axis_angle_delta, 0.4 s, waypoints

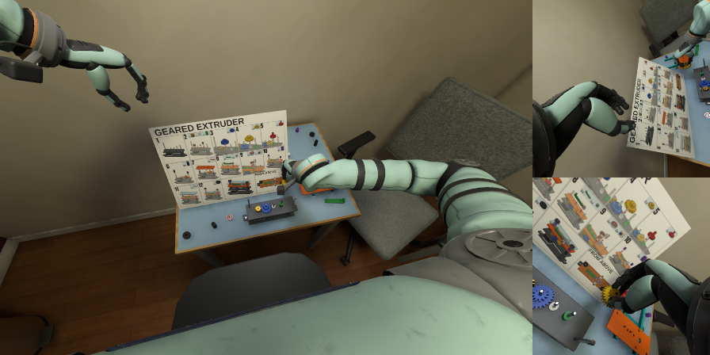R 401 -164 136, -1 2 -100, 100 1 -1, 12, tips 13 25 104, 20 50 106, 5 50 105. L 464 159 437, 1 0 -100, -66 75 -1, 20, tips 13 -23 105, 20 -56 105, 5 -56 105. Base. Head -13 54. Camera 97 -16 679, 51 -13 -85, -22 -98 1

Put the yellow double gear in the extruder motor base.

right position: -4.6 5.4 -1.2; rotation: 0.08 0.18 -0.98 1.2; gripper: 0.0; thumb: 0.2 1.7 -0.6; index: -0.2 -0.9 -0.3; middle: 0.0 -0.7 -0.3
left position: 0.0 0.0 0.0; gripper: 2.1; thumb: 0.0 0.0 0.0; index: 0.0 0.0 0.0; middle: 0.0 0.0 0.0
base: 0.0 0.0 0.0
head: 0.0 -0.1
